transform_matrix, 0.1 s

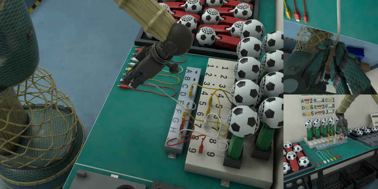R 675 -333 177, -58 16 -80, -26 -97 -1, 11. Camera 798 -1071 889, -9 68 -73, 100 8 -5
matrix: 0.775 -0.257 -0.578 0.675 -0.198 -0.966 0.163 -0.333 -0.600 -0.012 -0.800 0.177; gripper: 0.011

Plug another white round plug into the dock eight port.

matrix: 0.862 -0.246 -0.444 0.704 -0.211 -0.969 0.127 -0.353 -0.461 -0.015 -0.887 0.181; gripper: 0.000
